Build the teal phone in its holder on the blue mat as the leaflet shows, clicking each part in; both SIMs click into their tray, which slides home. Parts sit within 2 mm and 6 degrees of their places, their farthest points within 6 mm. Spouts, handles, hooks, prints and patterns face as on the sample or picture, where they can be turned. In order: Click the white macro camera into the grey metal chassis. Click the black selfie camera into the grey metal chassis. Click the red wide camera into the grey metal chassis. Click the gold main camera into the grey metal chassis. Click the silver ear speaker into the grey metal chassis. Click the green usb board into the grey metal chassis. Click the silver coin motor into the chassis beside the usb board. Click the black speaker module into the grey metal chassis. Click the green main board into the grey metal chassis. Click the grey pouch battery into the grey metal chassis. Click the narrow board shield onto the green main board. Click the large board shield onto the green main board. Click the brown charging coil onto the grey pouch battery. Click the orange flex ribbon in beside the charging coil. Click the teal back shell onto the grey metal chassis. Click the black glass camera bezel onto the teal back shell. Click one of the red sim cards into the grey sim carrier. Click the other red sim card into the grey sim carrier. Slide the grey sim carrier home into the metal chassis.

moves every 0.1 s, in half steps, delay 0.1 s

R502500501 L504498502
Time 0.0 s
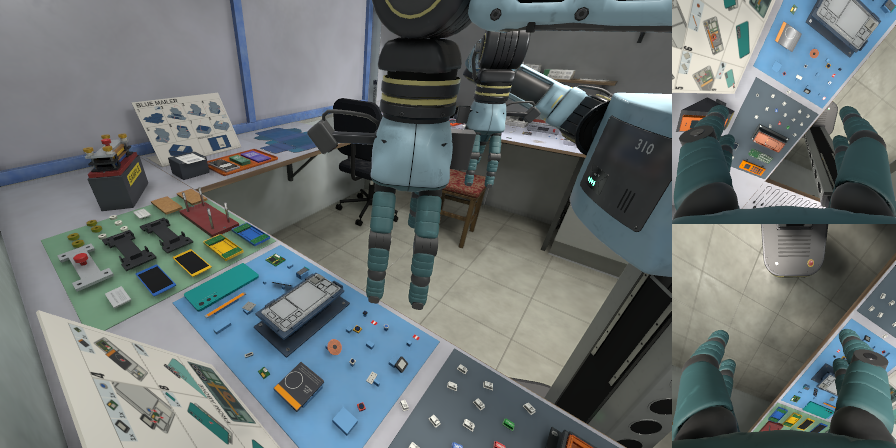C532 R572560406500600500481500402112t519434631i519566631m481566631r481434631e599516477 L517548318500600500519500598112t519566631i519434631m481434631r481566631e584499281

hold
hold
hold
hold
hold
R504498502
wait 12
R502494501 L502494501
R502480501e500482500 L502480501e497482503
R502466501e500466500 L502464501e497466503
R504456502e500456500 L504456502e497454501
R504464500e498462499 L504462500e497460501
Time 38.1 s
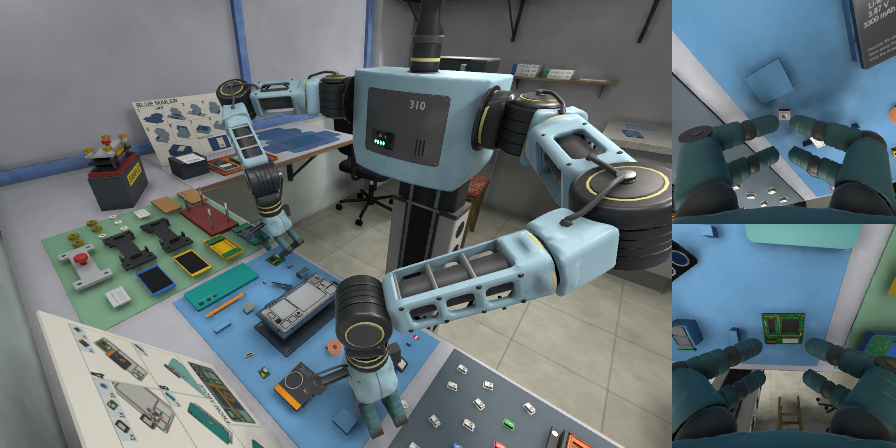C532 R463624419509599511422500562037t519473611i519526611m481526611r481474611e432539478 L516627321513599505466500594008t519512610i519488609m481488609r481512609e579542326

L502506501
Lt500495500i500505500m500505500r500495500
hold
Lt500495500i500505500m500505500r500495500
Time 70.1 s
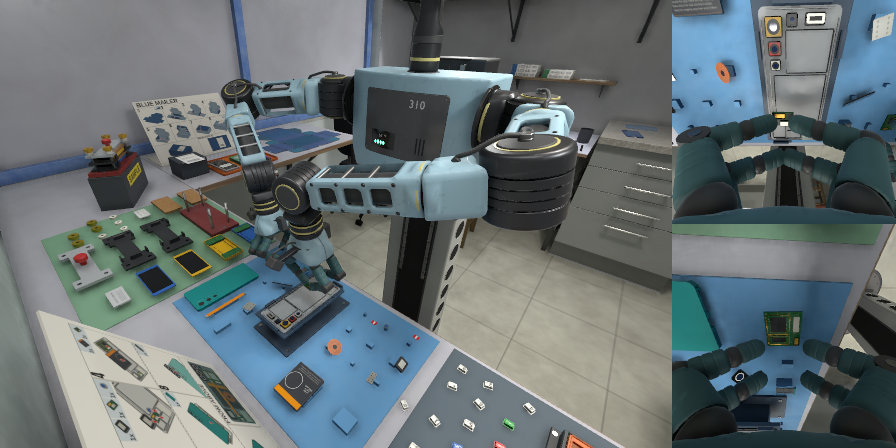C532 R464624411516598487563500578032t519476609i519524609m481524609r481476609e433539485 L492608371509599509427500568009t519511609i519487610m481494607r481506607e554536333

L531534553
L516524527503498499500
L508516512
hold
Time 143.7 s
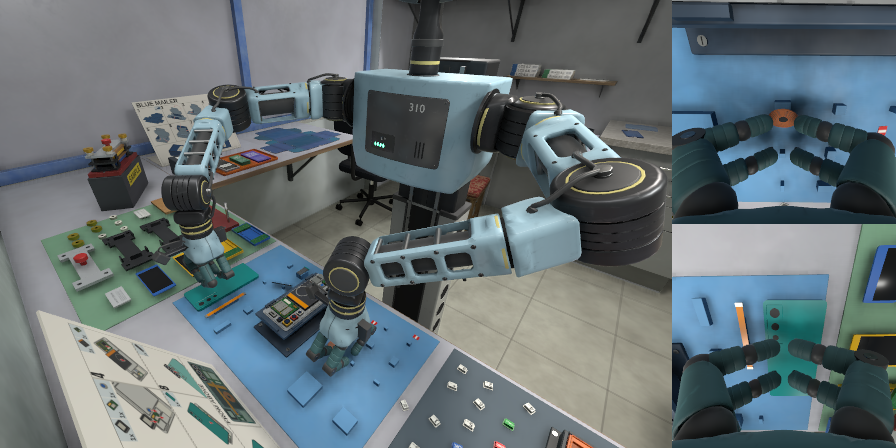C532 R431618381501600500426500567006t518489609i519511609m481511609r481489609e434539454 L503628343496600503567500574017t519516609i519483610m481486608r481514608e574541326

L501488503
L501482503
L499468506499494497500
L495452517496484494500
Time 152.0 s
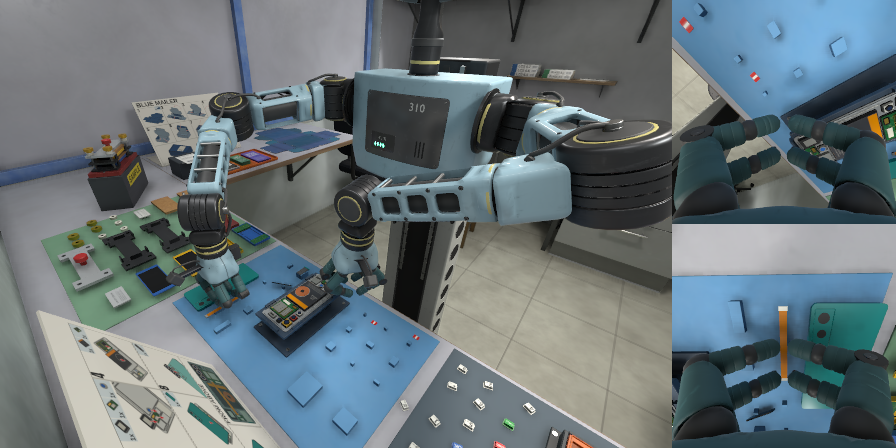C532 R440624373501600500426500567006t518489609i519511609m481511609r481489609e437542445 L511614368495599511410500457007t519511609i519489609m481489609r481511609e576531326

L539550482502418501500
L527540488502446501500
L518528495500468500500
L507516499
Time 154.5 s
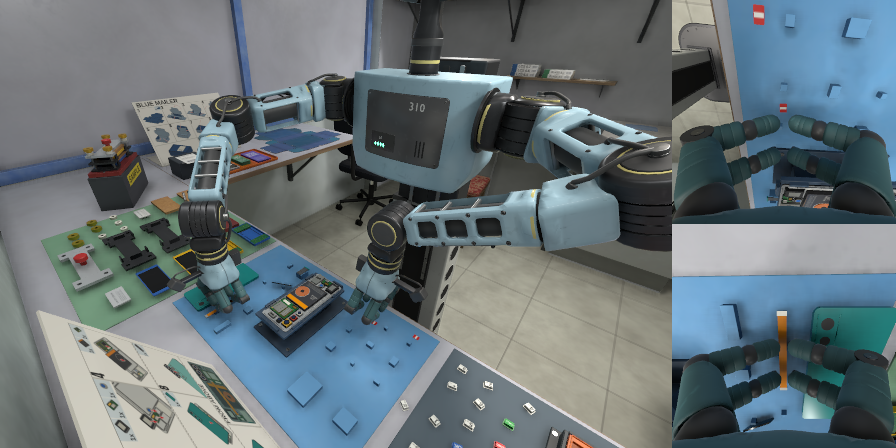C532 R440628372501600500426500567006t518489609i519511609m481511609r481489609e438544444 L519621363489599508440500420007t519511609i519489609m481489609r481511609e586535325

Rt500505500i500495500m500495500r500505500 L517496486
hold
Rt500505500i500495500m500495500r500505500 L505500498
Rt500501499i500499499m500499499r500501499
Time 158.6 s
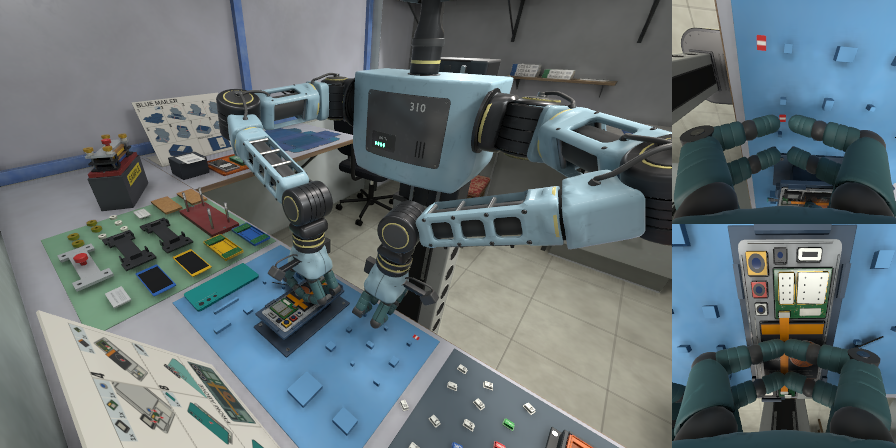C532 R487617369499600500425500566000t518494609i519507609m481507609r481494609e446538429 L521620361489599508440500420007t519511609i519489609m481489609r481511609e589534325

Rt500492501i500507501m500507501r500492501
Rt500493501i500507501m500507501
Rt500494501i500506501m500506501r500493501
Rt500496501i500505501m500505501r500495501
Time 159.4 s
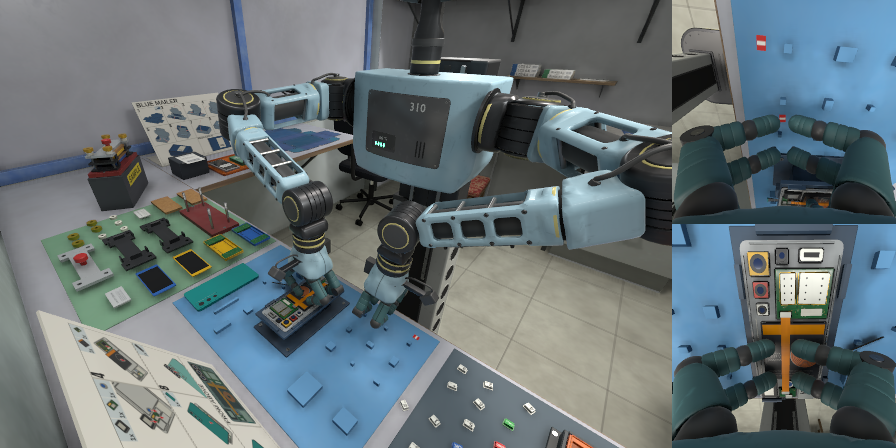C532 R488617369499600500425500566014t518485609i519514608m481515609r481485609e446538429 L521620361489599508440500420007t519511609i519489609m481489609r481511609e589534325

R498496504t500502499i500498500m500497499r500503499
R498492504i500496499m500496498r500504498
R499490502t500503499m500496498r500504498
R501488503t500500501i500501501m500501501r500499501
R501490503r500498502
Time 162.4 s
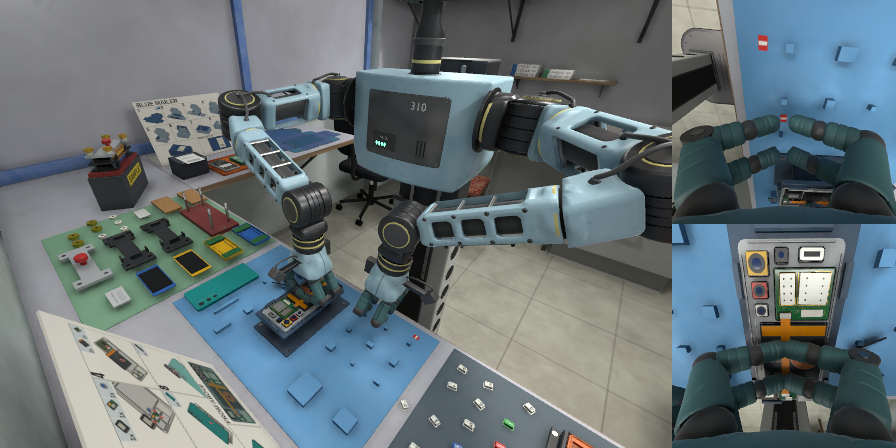C532 R488618369500600499425501566000t518496606i519506606m481506606r481495606e446539429 L522620361489599508440500420007t519511609i519489609m481489609r481511609e589534325

R498500504t500491503i500508503m500508503r500491503
R498494504500500500500t500491503i500508503m500508503
R498490504t500493503i500508504m500508504r500493503
R500486504t500494502m500505502r500495502
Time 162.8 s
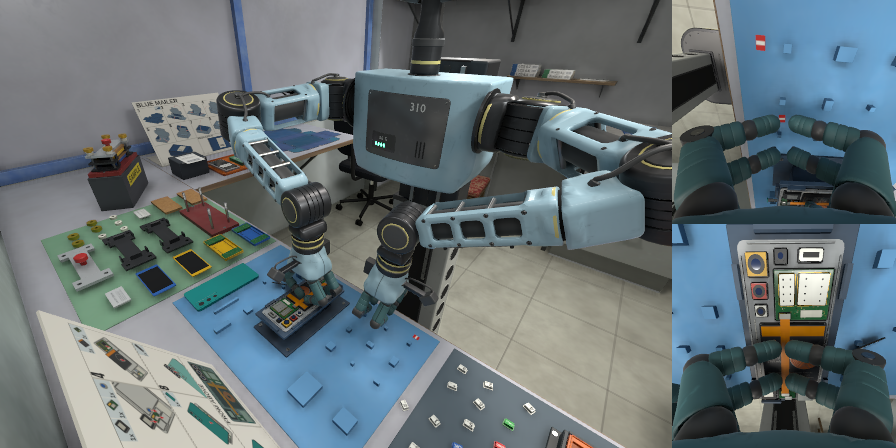C532 R487618369500600500425500566005t518489607i519510607m481510607r481490607e446539429 L521620361489599508440500420007t519511609i519489609m481489609r481511609e589534325

R500484504t500496502i500505502
R501480503t500500501i500502500m500501500r500499500
R501482503t500502500i500500499m500499500
R501486503m500499500r500501500
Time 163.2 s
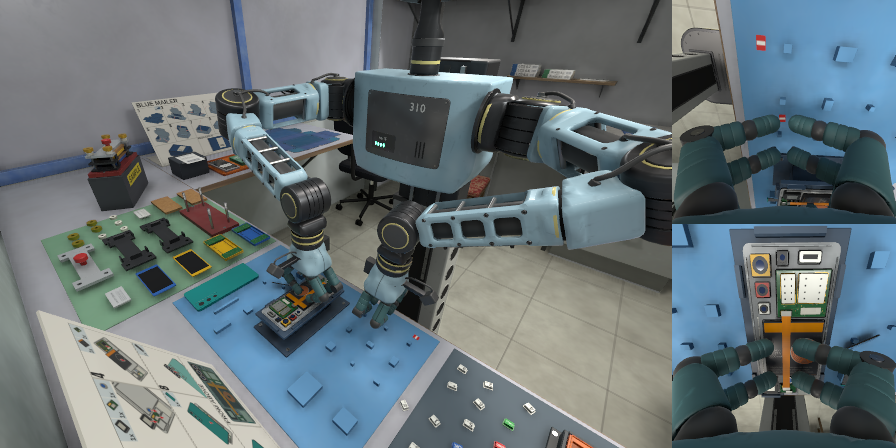C532 R487615369500600500425500566015t518484610i519516609m481515609r481485609e446537430 L521620361489599508440500420007t519511609i519489609m481489609r481511609e589534325

R501490503t500501499i500499500
hold
hold
hold
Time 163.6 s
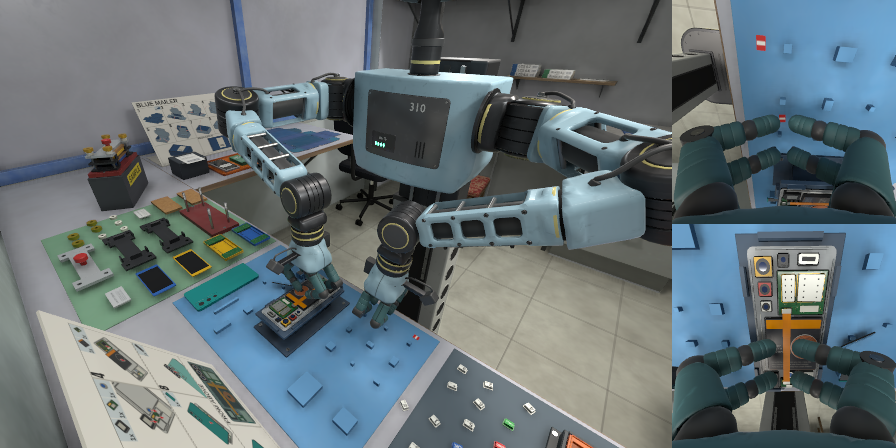C532 R487613369500600500425500566013t518486609i519515609m481514609r481486609e445537430 L521620361489599508440500420007t519511609i519489609m481489609r481511609e589534325

R499498502
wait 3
R496500505t500494500i500506500m500506500r500494500 L498492504
R485500509t500485504i500514504m500515504r500485504 L495484507
R460500517t500479511i500523512m500523512r500476512 L490480513
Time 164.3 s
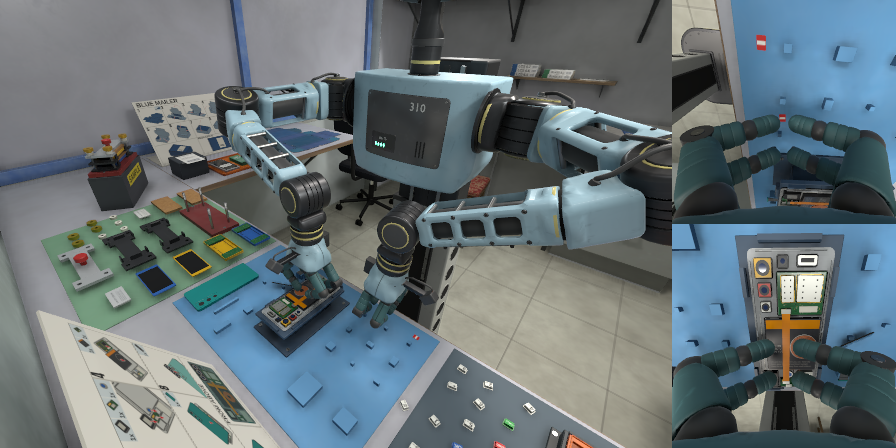C532 R487613369500600500425500566024t518479610i519520610m481520610r481481610e445537430 L521619361489599508440500420007t519511609i519489609m481489609r481511609e589533325

R430500526m500519511r500481511 L484486517
R398500538t500489507 L480504520
R374500547500502500500 L478522521
R359500551 L483532519
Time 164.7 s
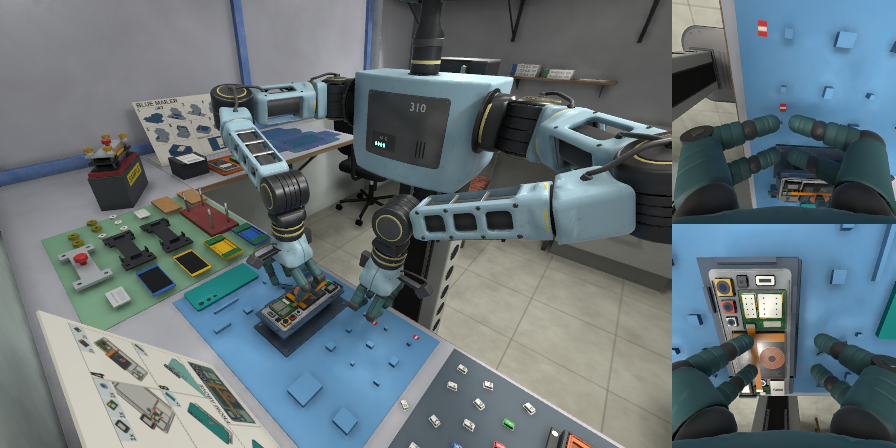C532 R475613373500600500425501566059t519462621i519537621m481537621r481463621e441536436 L519618363489599508440500420007t519511609i519489609m481489609r481511609e586533325

R355500552 L489532515
R355506552 L494524508
R359516551 L498516504
R372528548502502501500 L500510500
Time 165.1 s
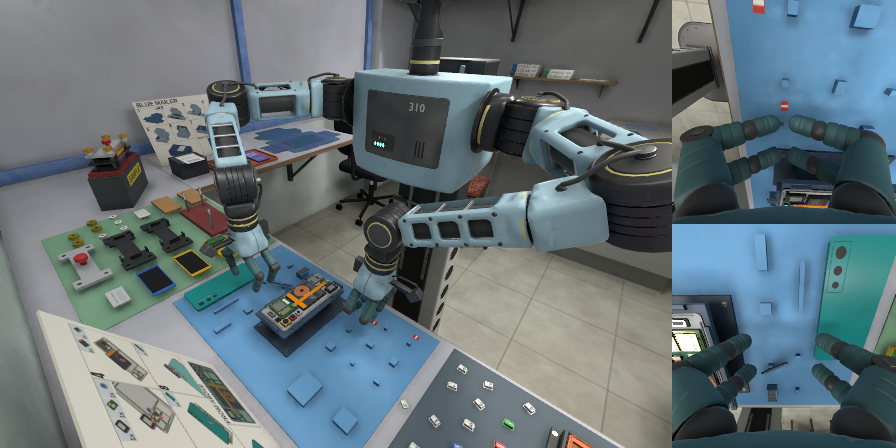C532 R449614382501600499426501567061t519461621i519538621m481538621r481462621e433536455 L517624365489599508440500420007t519511609i519489609m481489609r481511609e581536325

R390534541 L502506501
R422532529
R453526518
R479518508
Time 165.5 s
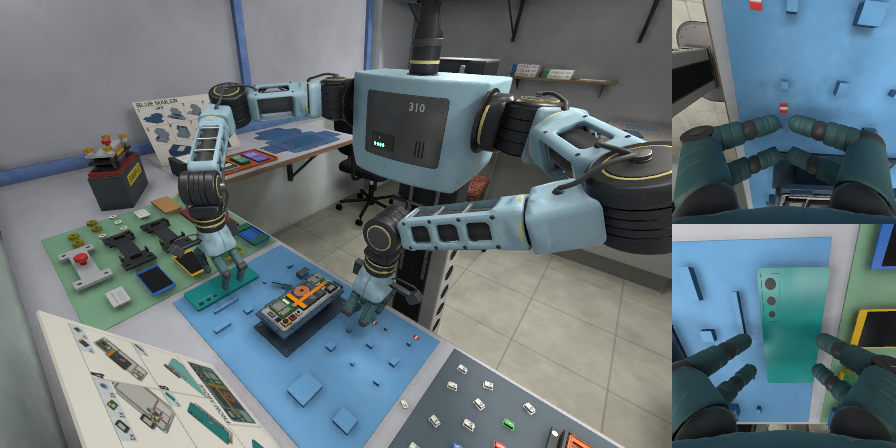C532 R434620388501600500426501567061t519461621i519538621m481538621r481462621e432539460 L517624365489599508440500420007t519511609i519489609m481489609r481511609e581536325

R494512504
hold
R502504501
hold
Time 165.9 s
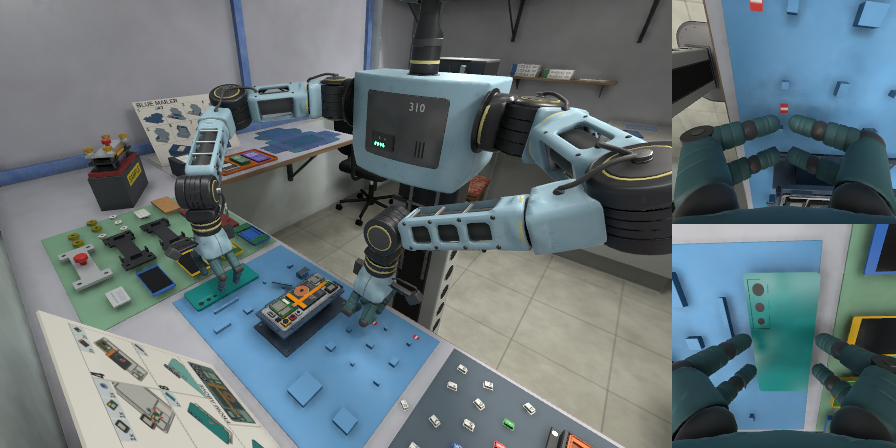C532 R433621388501600500426500568061t519461621i519538621m481538621r481462621e432539460 L517624365489599508440500420007t519511609i519489609m481489609r481511609e581537325

hold
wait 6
R504508502
R504516502499500502500e501500492
R504522502
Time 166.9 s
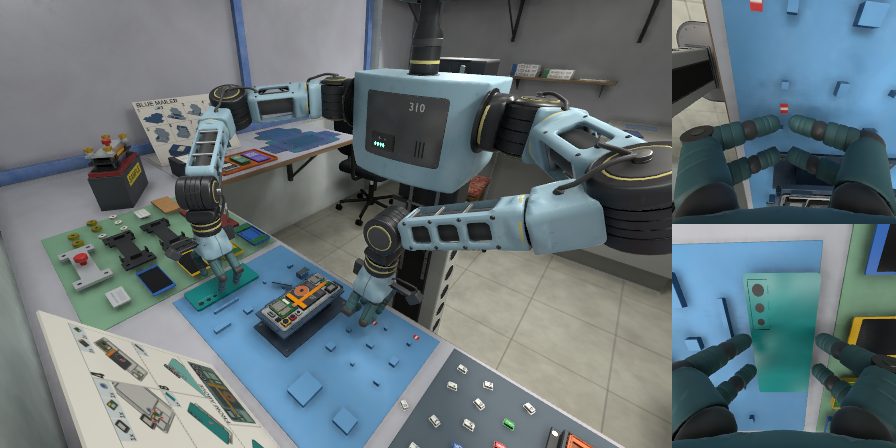C532 R433622388501600500426500568061t519461621i519538621m481538621r481462621e432540460 L517624365489599508440500420007t519511609i519489609m481489609r481511609e581536325

R502520501
R504516502
R502512501
hold
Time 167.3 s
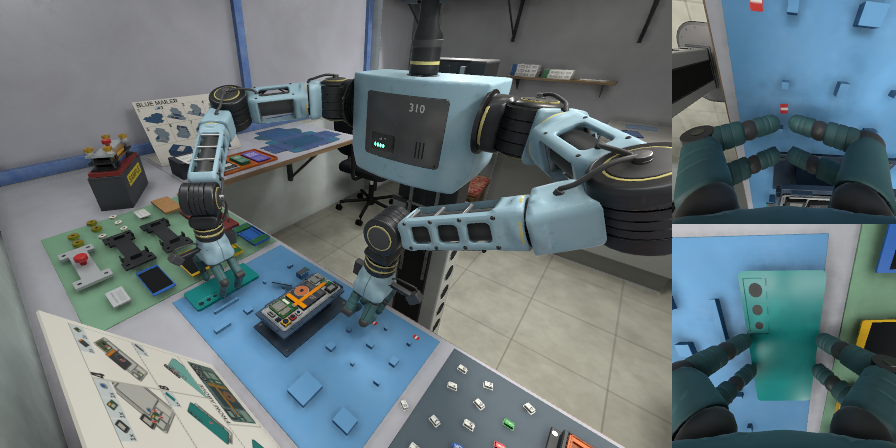C532 R433625388500600500426500568061t519461621i519538621m481538621r481462621e432540459 L517624365489599508440500420007t519511609i519489609m481489609r481511609e582537325

hold
hold
Rt500507494i500493494m500493494r500507494
hold
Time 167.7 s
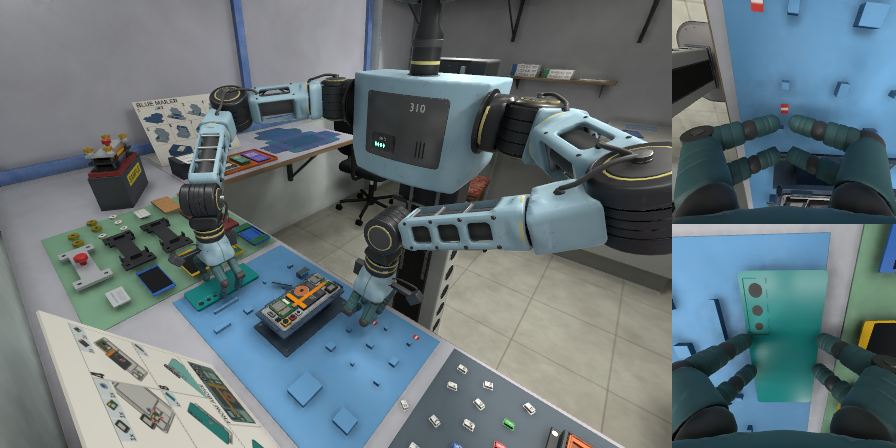C532 R433626388500600500426500568059t519463620i519538620m481538620r481463620e433540459 L517624365489599508440500420007t519511609i519489609m481489609r481511609e581537325

Rt500507494i500493494m500492494r500507494
Rt500501500i500498500m500498500r500502500 L502498501
Rt500503499i500494499m500494499r500505499
Rt499505499i500491499m500492499r500508499
hold
R502496501
R502494501
R502490501
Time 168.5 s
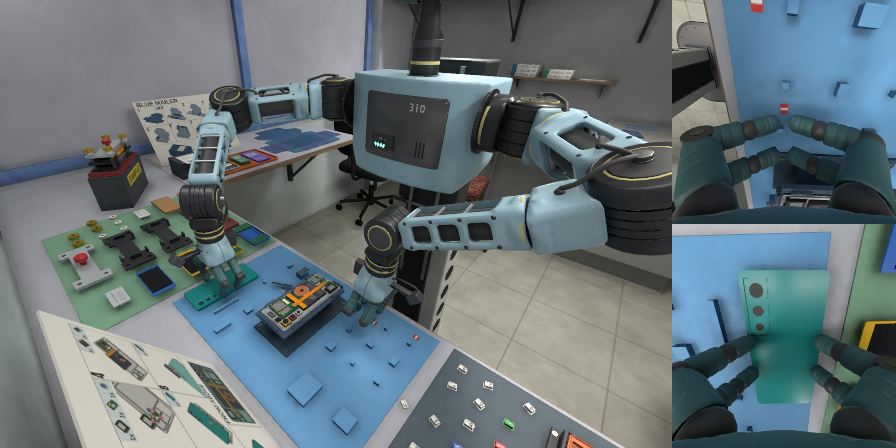C532 R433626388500600500426500568055t518465618i519536618m481536618r481465618e433540459 L517624365489599508440500420007t519511609i519489609m481489609r481511609e582537325

R504484502
R508472501
R519460495 L502500501
R547450482
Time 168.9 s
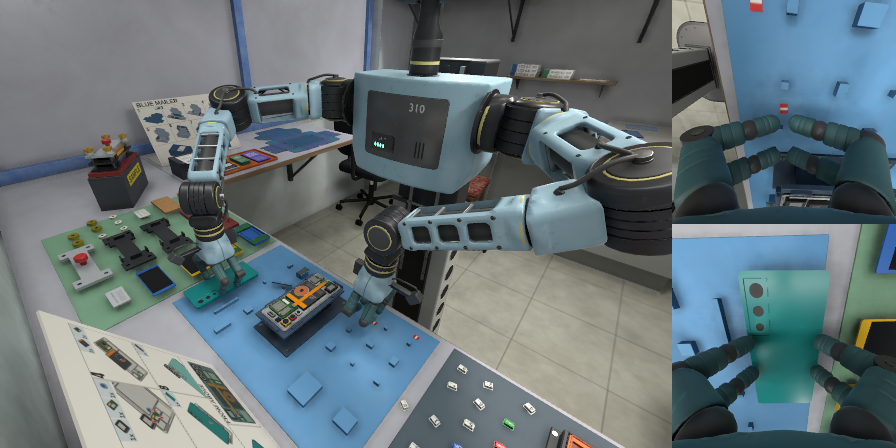C532 R433624388500600500426500568055t518465618i519536619m481536619r481465618e432540459 L517624365489599508440500420007t519511609i519489609m481489609r481511609e582537325

R583444467
R620444450
R644446441
R657458436e534484403
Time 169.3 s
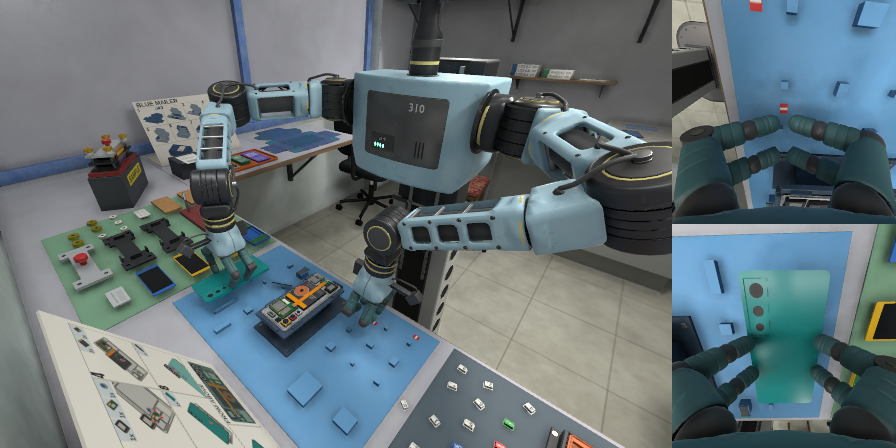C532 R447614382500600500426500568055t518465618i519536619m481536619r481465618e434536453 L517624365489599508440500420007t519511609i519489609m481489609r481511609e582537325

R660472435e543488397
R654488439500498500500
R640498446
R606504459
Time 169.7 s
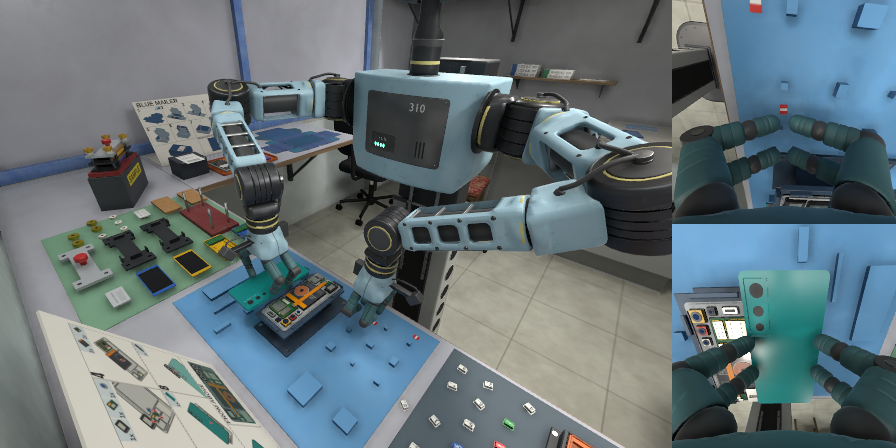C532 R472610371499600500426499567055t518465618i519536619m481536619r481465618e441534436 L517625365489599508440500420007t519511609i519489609m481489609r481511609e582537325

R568508475
R533508489
R512508497
R504508502
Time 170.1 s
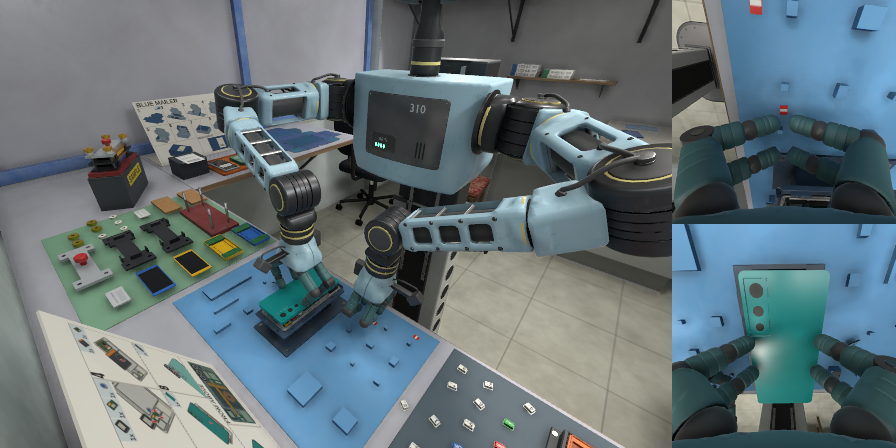C532 R483611367499600500426499567055t518465618i519536619m481536619r481465618e446536430 L517624365489599508440500420007t519511609i519489609m481489609r481511609e582537325

hold
hold
R499500502498500499500
hold
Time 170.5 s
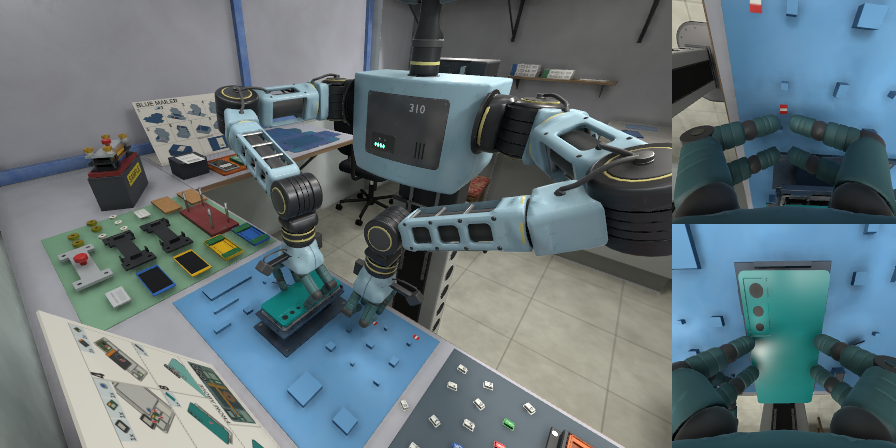C532 R483612367499600500426499567055t518465618i519536619m481536619r481465618e446536430 L517624365489599508440500420007t519511609i519489609m481489609r481511609e582537325

hold
hold
R501502503e503492497 L501494503e496490500
R501506503502498501500e504496495 L502486501
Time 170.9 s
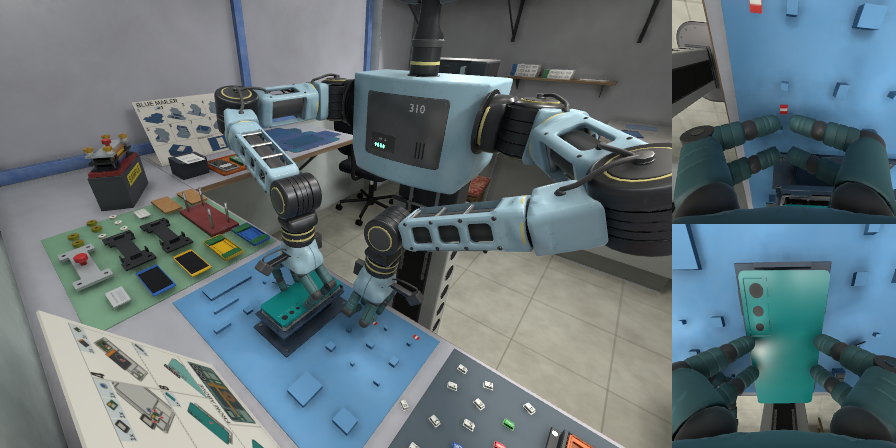C532 R483612367500600500426500567055t518465618i519536619m481536619r481465618e445536430 L517624365489599508440500420007t519511609i519489609m481489609r481511609e582537325

R501508503 L508478497
R501508503i499491497m499491497 L515476491
L520480485
R501504503 L521486481
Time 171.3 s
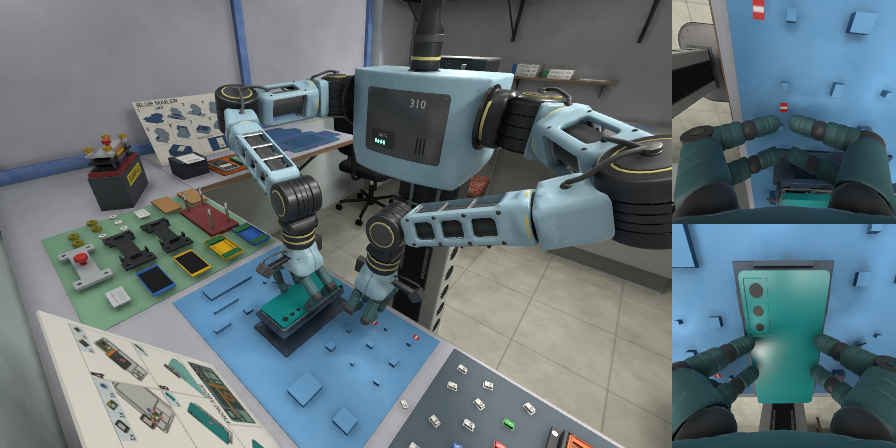C532 R483614367499600500425499566055t518465618i519536619m481536619r481465618e446536429 L518622364489599508440500420007t519511609i519489609m481489609r481511609e583534325

R501508503 L521492483
R499512502 L516496488
R499514502
R499520502 L505500498
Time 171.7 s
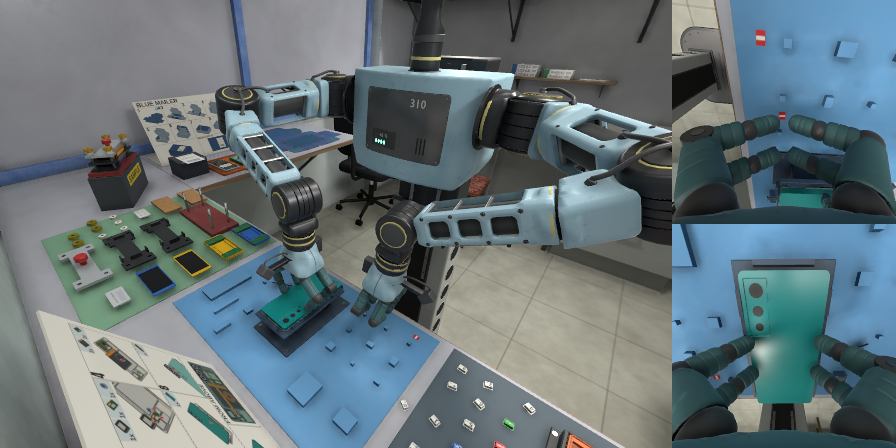C532 R483614367499600500425499566055t518465618i519536618m481536618r481465618e446536429 L521620361489599508440500420007t519511609i519489609m481489609r481511609e589533324

R499524502
R499524502i500493499m500493499r500507499
hold
hold
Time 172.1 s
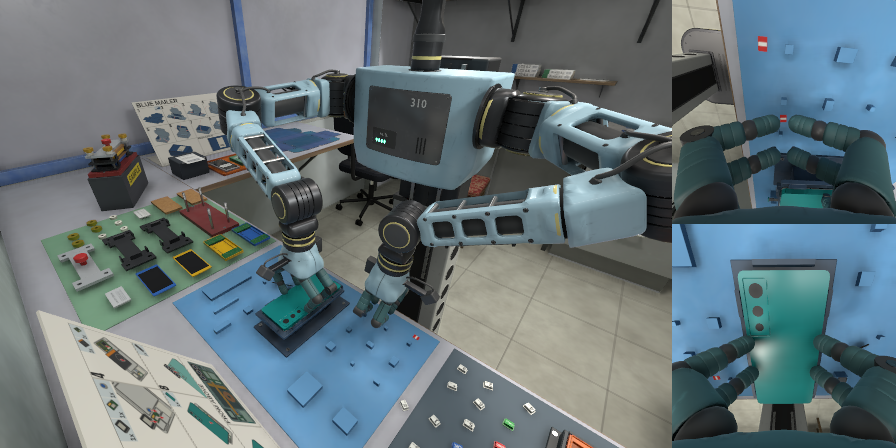C532 R483615367499600500425499566055t518465618i519536618m481535618r481465618e446537429 L522620361489599508440500420007t519511609i519489609m481489609r481511609e589533324

R499516502
R499510502
R499504502i500492499m500492499r500508499
R499498502t500504499i500494499m500494499r500506499
Rt500501500i500498500m500498500r500502500
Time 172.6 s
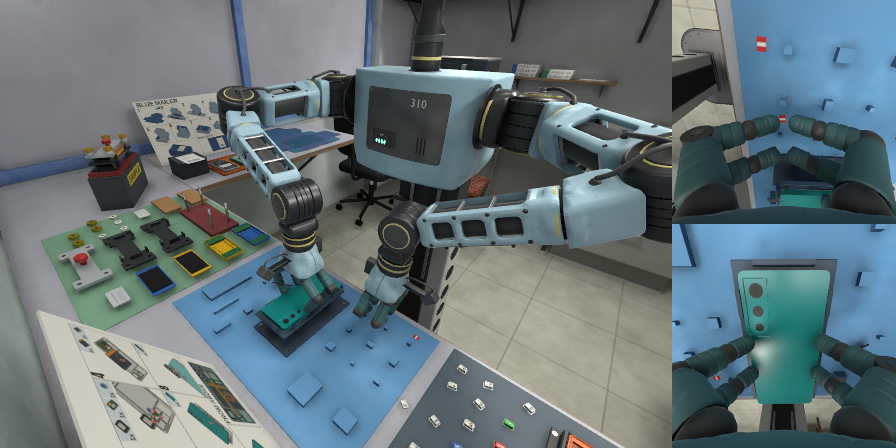C532 R483615367499600501425499566055t518465618i519536618m481536618r481465618e446537429 L522620361489599508440500420007t519511609i519489609m481489609r481511609e589533325

R500496504500500500500t500498501i500502501m500502501r500498501
Rt499496505i500504505m500504505r500496505
R500498504
R501500503
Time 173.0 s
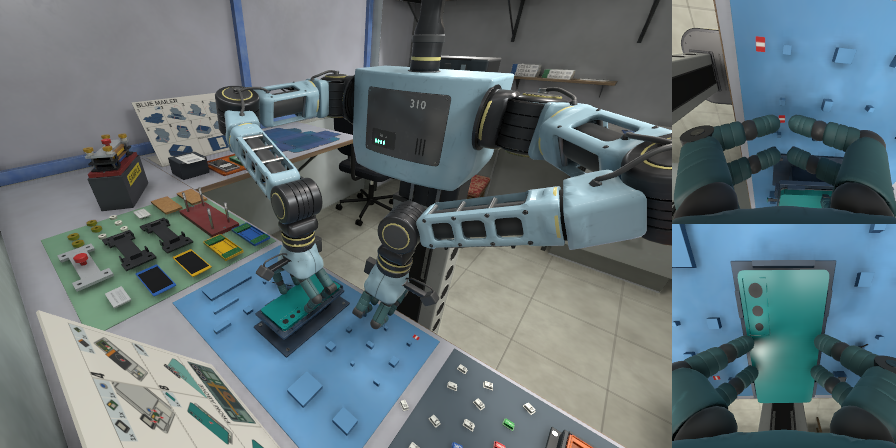C532 R483614367499600501425499566058t518464619i519537620m481537620r481464619e446536429 L522620361489599508440500420007t519511609i519489609m481489609r481511609e589533325

Rm500501501r500498502
R502502501t500498501r500498501
R501500503
R501496503t500497501r500497501
R501492503
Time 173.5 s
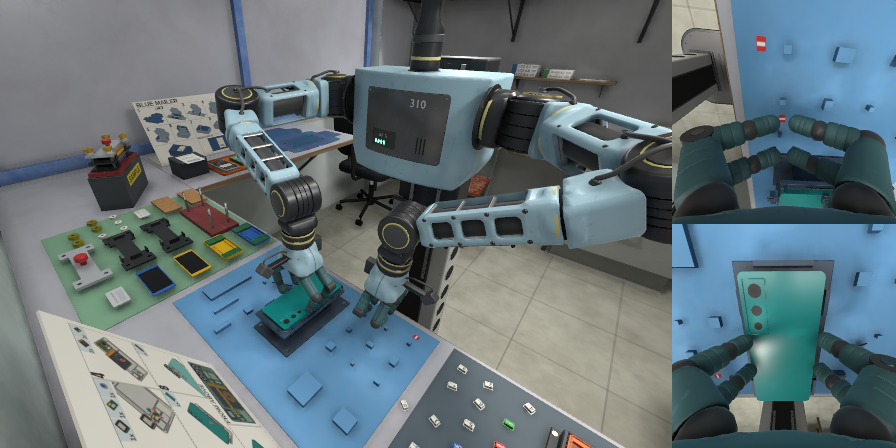C532 R483613367500600500425500566062t517461622i519540623m481540623r481462622e446536430 L521620361489599508440500420007t519511609i519489609m481489609r481511609e589533325

R502486501
R501482503r500499500
R501482503t501501500r500501500
R499484502
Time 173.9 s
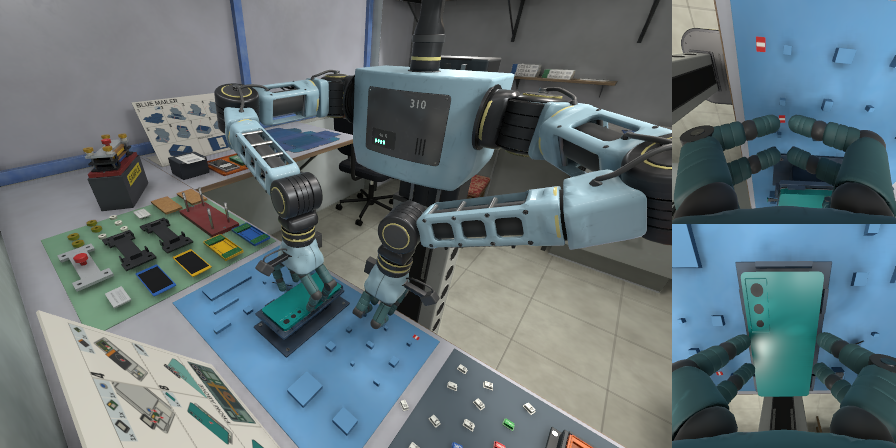C532 R483611367499600501425499566064t517460623i519540623m481540623r481460623e446535430 L522620361489599508440500420007t519511609i519489609m481489609r481511609e589533325

Rm500499500
R499492502
hold
hold
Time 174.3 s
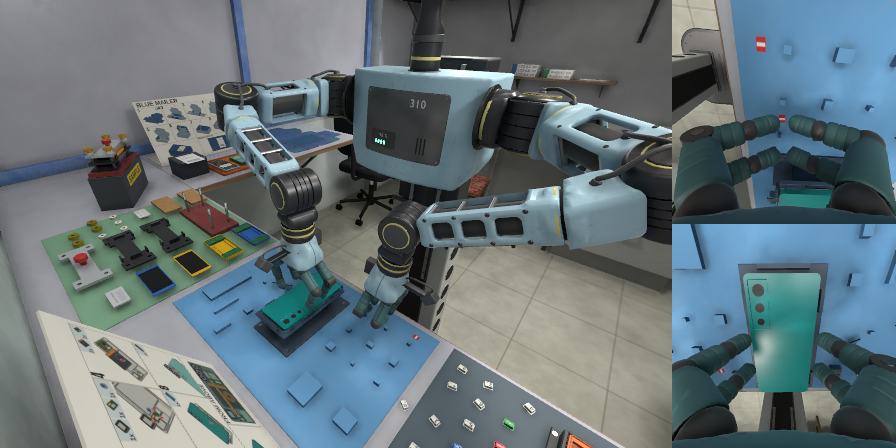C532 R483610367499600501425499566063t518460623i519540623m481539623r481461623e446534430 L522620361489599508440500420007t519511609i519489609m481489609r481511609e589533325

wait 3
R500500504500498500500t501506494i500493493m500493493r500507493 L498492504
R499500508500496500500t501507493 L495484507
R492498518501488498500t500506494i500494494m500494494r500506494 L488480512
R485498528503478499500t500506494i500494494m500494494r500506494 L484486517
